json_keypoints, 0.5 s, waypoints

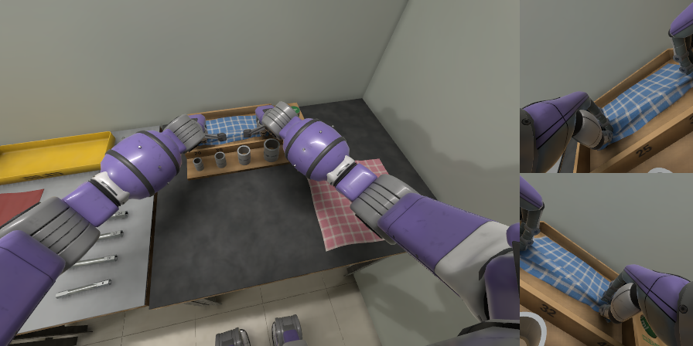R 641 -125 33, 20 0 -98, 98 -1 20, 0, tips 16 43 123, 21 57 127, 4 54 125, -12 55 122. L 642 70 33, 20 0 -98, -98 0 -20, 0, tips 16 -45 122, 21 -56 126, 4 -55 125, -13 -55 121. Base. Head -11 56. Camera 131 -14 557, 55 -11 -83, -20 -98 0
{"right": {"points": [617.6, -125.3, 150.4, 631.6, -125.3, 30.8, 651.2, -125.5, 34.7], "thumb": [16.0, 42.6, 123.0], "index": [20.8, 56.9, 126.5], "middle": [3.6, 54.3, 125.1], "ring": [-12.3, 55.0, 121.8]}, "left": {"points": [618.6, 69.8, 150.8, 632.5, 70.2, 31.2, 652.1, 70.1, 35.2], "thumb": [16.1, -45.2, 122.4], "index": [20.9, -55.9, 125.9], "middle": [3.5, -55.2, 125.1], "ring": [-12.8, -55.0, 121.5]}, "base": [0.0, 0.0, 0.000], "head": [-0.200, 0.980]}

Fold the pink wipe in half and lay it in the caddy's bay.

{"right": {"points": [617.6, -125.2, 154.7, 617.9, -125.2, 32.4, 664.9, -125.4, 41.9], "thumb": [15.1, 24.9, 124.0], "index": [20.8, 67.7, 125.0], "middle": [3.6, 66.9, 125.1], "ring": [-12.3, 68.2, 121.5]}, "left": {"points": [618.4, 69.9, 155.0, 619.1, 70.3, 32.7, 665.4, 70.1, 42.1], "thumb": [14.8, -24.6, 124.4], "index": [20.9, -67.1, 125.5], "middle": [4.3, -67.9, 125.0], "ring": [-12.8, -67.1, 121.4]}, "base": [0.2, 0.0, 0.000]}
